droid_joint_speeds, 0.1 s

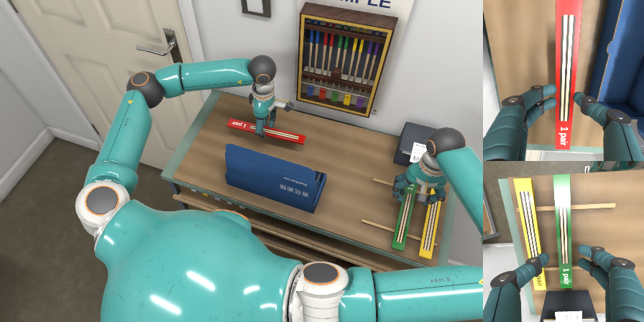R joints 73 91 -52 106 97 -88 -56, 446 -388 934, -1 0 -100, 0 100 0, 43, tips 0 -31 146, 12 30 147, -12 29 147. L joints 106 42 -74 85 -85 91 -113, 525 59 947, -1 0 -100, -100 -3 1, 25, tips 0 23 145, 12 -18 146, -12 -18 146. Torso joints 442. Base. Camera -128 -234 1855, 48 29 -83, 39 -92 -9

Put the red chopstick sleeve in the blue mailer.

[0.00, -0.02, -0.01, -0.01, -0.01, 0.00, 0.00, 0.65, 0.000, 0.000, 0.000, 0.000, 0.000, 0.000, 0.000, 0.000, 0.000, 0.03, -0.18, 0.01, 0.40, 0.17, 0.01, 0.55, 0.92, 0.000, 0.000, 0.000, 0.000, 0.000, 0.000, 0.000, 0.000, 0.000, 0.002, 0.000, 0.000, 0.00]
